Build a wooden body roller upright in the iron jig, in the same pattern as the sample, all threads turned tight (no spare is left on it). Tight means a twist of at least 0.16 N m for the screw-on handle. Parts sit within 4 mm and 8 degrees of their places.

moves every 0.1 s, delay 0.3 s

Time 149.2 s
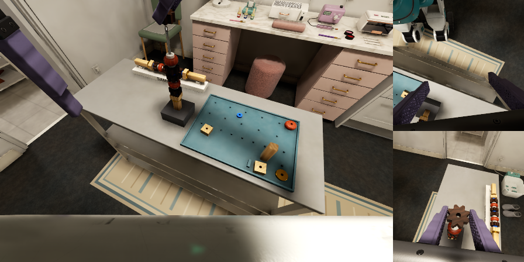C555 R476534361437574522533500594045e574506300 L432546289500600500401500488128e372502249

R500503501
R499504501
R499504500
R499504500
R500505500
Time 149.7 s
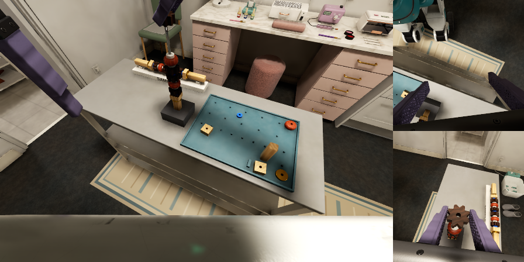C555 R476535361437574522533500594045e574506300 L432546289500600500401500488128e372502249

R500505500
R500503500
hold
hold
R500512500
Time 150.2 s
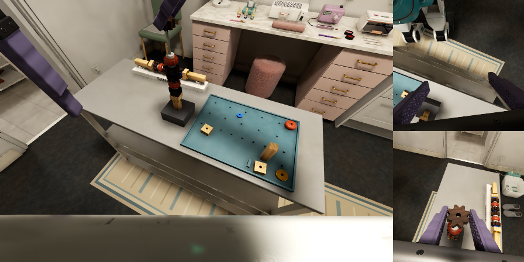C555 R476538361437574522533500594045e574507300 L432546289500600500401500488128e372502249

R500526500
R500533500
R500533500
R500525500
R500516500500500500510
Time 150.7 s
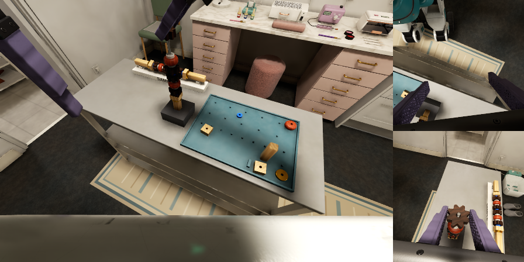C555 R476547361437574522533500594045e576511301 L432546289500600500401500488128e372502249

hold
R500502500
hold
hold
hold
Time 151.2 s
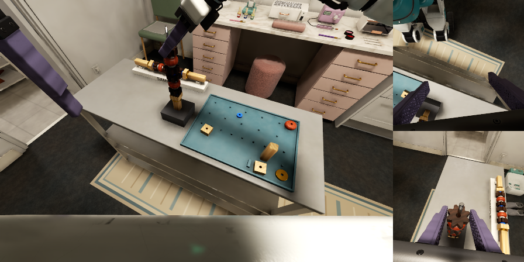C555 R476555361437574522533500594055e578515302 L432546289500600500401500488128e372502249

R513499495
R527498490500500500477
R538501488
R541508489e538504485
R540523493e535511486
R538535498e531519487
